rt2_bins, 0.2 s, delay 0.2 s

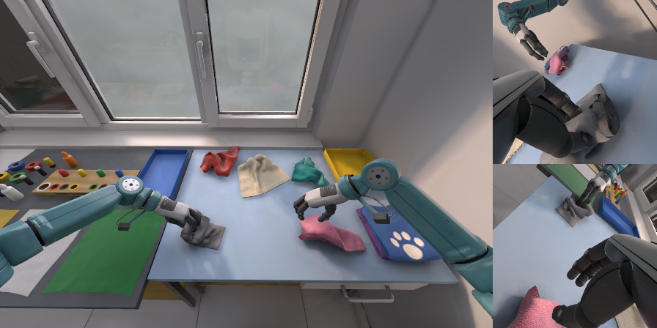R 464 -197 818, 0 0 -100, 21 98 0, 40, tips 15 19 124, 21 74 125, 4 75 126. L 470 183 743, -2 -30 -95, 10 95 -30, 9, tips 14 -32 125, 21 -55 126, 3 -55 126. Base. Head 0 43. Camera 177 0 1303, 73 0 -68, 0 -100 0

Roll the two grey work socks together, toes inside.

0 128 128 128 128 128 128 149 128 128 128 128 128 128 128 128 128 128 126 135 150 126 126 255 128 128 128 128 128 128 128 128 128 128 128 128 128 128
